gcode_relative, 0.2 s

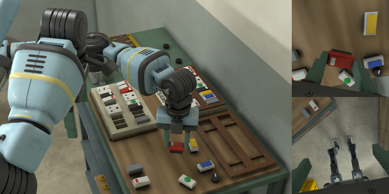R 428 -62 359, 0 0 -100, 0 -100 0, 110. L 646 132 94, 0 -1 -100, 100 -6 0, 44. Base. Camera 628 -751 934, -6 79 -60, 100 6 -2

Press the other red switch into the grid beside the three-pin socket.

T2 G91 G1 X-15.0 Y17.3 Z0.3 A0.0 B-0.4 C-14.1 S33.7
